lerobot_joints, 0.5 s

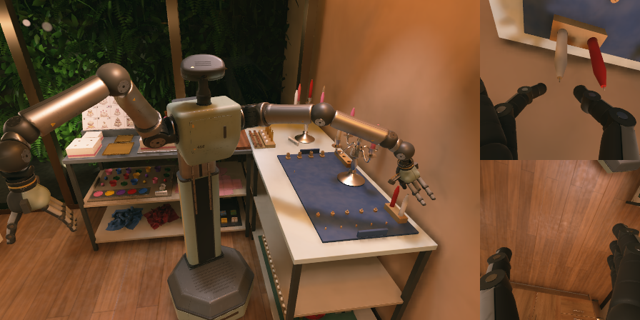R joints 149 17 121 83 40 61 67, 439 -631 360, 0 0 -100, 0 100 0, 126, tips 0 -75 145, 23 74 147, 0 74 147, -23 74 147. L joints 109 27 141 44 15 45 150, 626 751 189, 8 43 -90, -99 16 -1, 35, tips 0 27 144, 23 -100 131, 0 -25 146, -23 -102 129. Torso joints 776. Base. Camera 1221 -413 914, -78 40 -48, 45 89 1
{"right_j1.pos": 149.0, "right_j2.pos": 16.9, "right_j3.pos": 121.4, "right_j4.pos": 82.9, "right_j5.pos": 39.6, "right_j6.pos": 60.7, "right_j7.pos": 67.5, "right_grip.pos": 100, "right_thumb_x.pos": 0.0, "right_thumb_y.pos": -75.3, "right_thumb_z.pos": 145.1, "right_index_x.pos": 23.0, "right_index_y.pos": 73.6, "right_index_z.pos": 146.7, "right_middle_x.pos": 0.0, "right_middle_y.pos": 73.6, "right_middle_z.pos": 146.7, "right_ring_x.pos": -23.0, "right_ring_y.pos": 73.6, "right_ring_z.pos": 146.7, "left_j1.pos": 108.9, "left_j2.pos": 27.3, "left_j3.pos": 141.1, "left_j4.pos": 43.8, "left_j5.pos": 14.6, "left_j6.pos": 44.6, "left_j7.pos": 150.0, "left_grip.pos": 28, "left_thumb_x.pos": 0.0, "left_thumb_y.pos": 27.1, "left_thumb_z.pos": 144.4, "left_index_x.pos": 23.0, "left_index_y.pos": -100.4, "left_index_z.pos": 131.2, "left_middle_x.pos": 0.0, "left_middle_y.pos": -25.4, "left_middle_z.pos": 146.2, "left_ring_x.pos": -23.0, "left_ring_y.pos": -102.3, "left_ring_z.pos": 129.2, "t1.pos": 776.1, "forward.pos": 0.0, "left.pos": 0.0, "turn_left.pos": 0.0}

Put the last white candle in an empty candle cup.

{"right_j1.pos": 149.0, "right_j2.pos": 16.9, "right_j3.pos": 121.4, "right_j4.pos": 82.9, "right_j5.pos": 39.6, "right_j6.pos": 60.7, "right_j7.pos": 67.5, "right_grip.pos": 100, "right_thumb_x.pos": 0.0, "right_thumb_y.pos": -75.3, "right_thumb_z.pos": 145.1, "right_index_x.pos": 23.0, "right_index_y.pos": 73.6, "right_index_z.pos": 146.8, "right_middle_x.pos": 0.0, "right_middle_y.pos": 73.6, "right_middle_z.pos": 146.8, "right_ring_x.pos": -23.0, "right_ring_y.pos": 73.6, "right_ring_z.pos": 146.8, "left_j1.pos": 104.2, "left_j2.pos": 28.3, "left_j3.pos": 143.7, "left_j4.pos": 40.6, "left_j5.pos": 13.6, "left_j6.pos": 43.7, "left_j7.pos": 150.8, "left_grip.pos": 28, "left_thumb_x.pos": 0.0, "left_thumb_y.pos": 27.6, "left_thumb_z.pos": 144.2, "left_index_x.pos": 23.0, "left_index_y.pos": -103.7, "left_index_z.pos": 127.8, "left_middle_x.pos": 0.0, "left_middle_y.pos": -25.5, "left_middle_z.pos": 146.1, "left_ring_x.pos": -23.0, "left_ring_y.pos": -102.2, "left_ring_z.pos": 129.1, "t1.pos": 776.1, "forward.pos": 0.0, "left.pos": 0.0, "turn_left.pos": 0.0}
